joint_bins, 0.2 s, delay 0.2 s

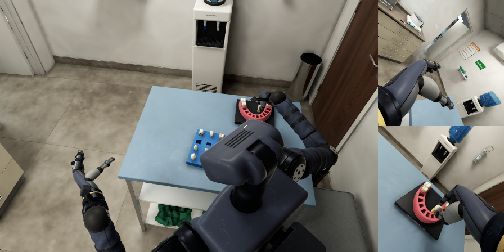R joints -19 58 32 100 38 -64 32, 445 -638 988, 12 -9 -99, 78 -60 15, 4, tips 16 32 124, 17 58 125, 7 45 62, -10 43 56, -22 42 51. L joints 11 18 15 139 40 -66 87, 511 217 1228, 58 -81 -5, -81 -58 5, 96, tips 15 12 123, 21 -106 124, 4 -106 125, -13 -107 122, -28 -104 102. Torso joints 766. Base. Camera -101 321 1997, 50 -43 -75, -64 -77 1

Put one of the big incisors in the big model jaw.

129 128 127 128 127 128 129 0 128 128 128 128 128 128 128 128 128 128 128 128 128 128 128 128 128 128 128 128 128 128 255 128 128 128 128 128 128 128 128 128 128 128 128 128 128 128 128 128 128 128
